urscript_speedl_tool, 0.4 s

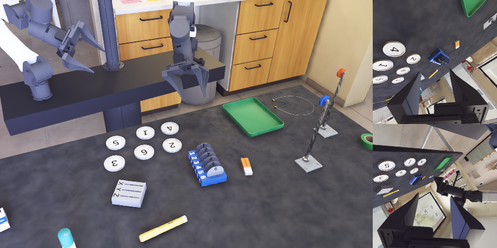R -274 436 887, 91 40 -14, 38 -61 70, 75. L 38 518 821, 15 72 -68, 90 -39 -21, 69. Camera 661, 2 61 79, 100 -3 0

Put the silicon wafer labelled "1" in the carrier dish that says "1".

speedl(in_tool([0.000, 0.000, 0.000, 0.00, 0.00, 0.00]), a=5) # right
rq_move(0) # right
speedl(in_tool([-0.050, 0.022, 0.139, -0.06, 0.11, -1.15]), a=5) # left
rq_move(31) # left
